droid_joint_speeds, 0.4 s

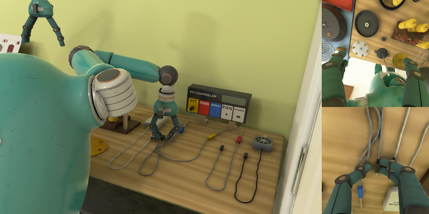R joints 134 -15 117 132 94 83 3, 395 -326 821, 5 0 -100, 2 100 0, 20, tips 0 -19 145, 12 18 147, -12 18 146. L joints 147 70 -75 98 -55 110 -23, 432 163 1128, 0 0 -100, 0 -100 0, 126, tips 0 75 145, 12 -74 147, -12 -74 147. Torso joints 366. Base. Camera -621 -473 1319, 92 15 -35, 18 -98 6

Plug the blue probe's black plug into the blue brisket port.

[-0.04, 0.02, 0.01, -0.01, 0.04, -0.01, -0.02, 0.84, 0.000, 0.000, 0.000, 0.000, -0.003, -0.001, 0.000, 0.000, 0.000, 0.00, 0.00, 0.00, 0.00, 0.00, 0.00, 0.00, 0.00, 0.000, 0.000, 0.000, 0.000, 0.000, 0.000, 0.000, 0.000, 0.000, 0.000, 0.000, 0.000, 0.000]
